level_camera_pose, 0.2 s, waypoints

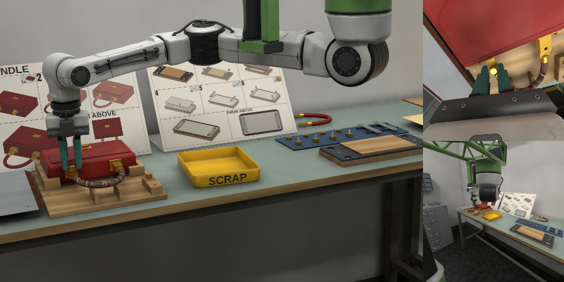R -351 500 1546, 0 100 0, 99 0 16, 20. Base. Camera 563, -1 28 96, 100 4 0
R412625636500600500599500516020 B500500500

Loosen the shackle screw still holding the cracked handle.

R412625636500600500594500466020
